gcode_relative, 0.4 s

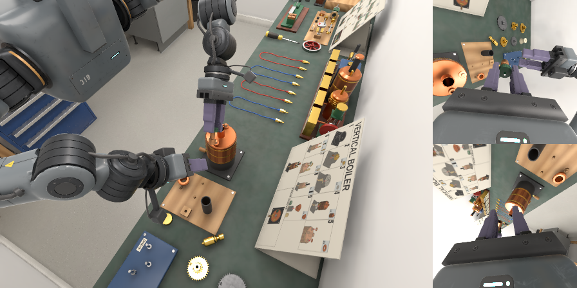R 523 -165 288, 25 65 -72, -76 -32 -56, 33. L 515 -54 314, 23 -68 -69, -27 -73 63, 26. Base. Camera 701 -378 779, -27 50 -82, 89 45 -2

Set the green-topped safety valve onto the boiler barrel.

T1 G91 G1 X12.6 Y-25.4 Z-11.2 A-20.6 B-12.9 C15.5 S32.9
T2 G91 G1 X-13.2 Y81.4 Z-7.5 A22.3 B7.8 C1.9 S0.0
